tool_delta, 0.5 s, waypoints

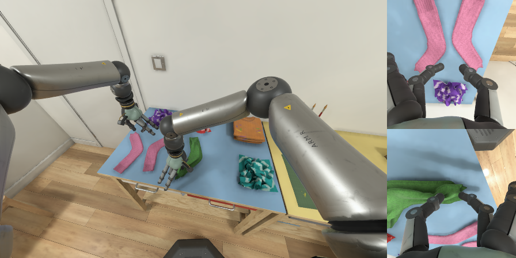R -72 595 325, 1 100 0, -65 1 -76, 28, tips 0 -24 145, 23 102 129, 0 22 147, -23 101 130. L -296 477 500, 0 100 0, -97 0 22, 29, tips 0 25 145, 23 -103 129, 0 -23 146, -23 -101 131. Base. Camera 1412, 0 69 73, 100 0 0

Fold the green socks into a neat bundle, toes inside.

R501499521499500499500t500500500i500501500m500500500r500502499 L500500500500500500501t500500500i500500500m500500500r500498499 B500500500
